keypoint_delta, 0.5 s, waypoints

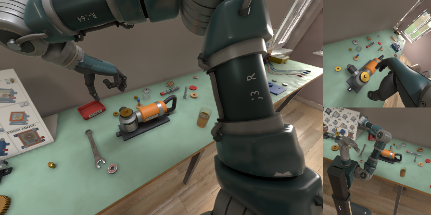R -178 229 331, 0 100 0, 71 0 71, 70, tips 15 4 124, 24 89 126, 6 89 125, -10 40 66, -22 39 60. Base. Head -30 42. Camera 1336, 0 67 74, 100 0 0

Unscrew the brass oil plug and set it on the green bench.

R517529524487500529514500474t500499500i500500500m500501500r500500500l500500500 B499499500 E500500
